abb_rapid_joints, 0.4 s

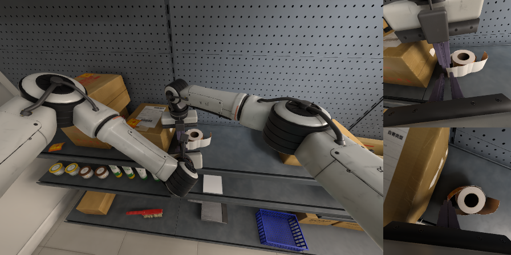R joints 89 -10 -94 49 -92 83 49, 543 85 938, 9 2 -100, 18 -98 0, 0. L joints 97 12 -125 118 -147 91 132, 508 79 933, 81 15 -57, 18 -98 0, 17. Torso joints 394. Base. Head 5 41. Camera 154 7 1371, 75 6 -66, 8 -100 0
T_ROB_R: MoveAbsJ [89.3,-10.1,-94.2,49.5,-91.7,83.0,49.5], vmax, fine, tool0;
T_ROB_R: g_MoveTo 0.0;
T_ROB_L: MoveAbsJ [97.0,11.6,-124.5,118.1,-146.8,90.9,131.7], vmax, fine, tool0;
T_ROB_L: g_MoveTo 17.0;
Set_torso [394.1];
Set_base [0.0,0.0,0.0];
Set_head [4.6,41.2];

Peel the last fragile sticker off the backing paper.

T_ROB_L: MoveAbsJ [97.2,11.7,-124.4,118.2,-146.6,90.9,131.5], vmax, fine, tool0;
T_ROB_L: g_MoveTo 0.0;
Set_head [4.5,41.1];
